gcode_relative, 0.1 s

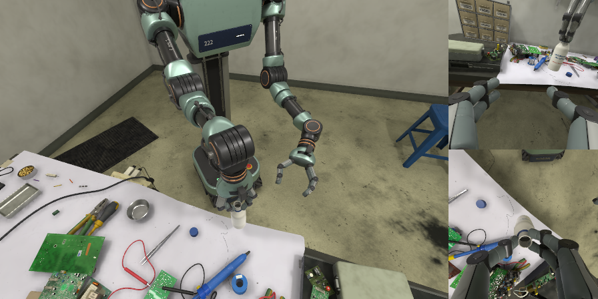R 672 -240 173, 0 3 -100, 0 100 3, 12, tips 0 -14 144, 12 15 146, -12 14 146. L 653 -18 89, 58 -77 -26, -77 -63 13, 78, tips 0 48 146, 12 -47 146, -12 -47 146. Camera 920 -360 688, -64 25 -72, 42 90 -6

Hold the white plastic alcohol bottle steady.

T1 G91 G1 X-1.3 Y22.2 Z-0.9 A0.0 B0.0 C0.0 S0.0
T2 G91 G1 X-2.1 Y-12.0 Z3.5 A-1.6 B-3.3 C-1.5 S78.0
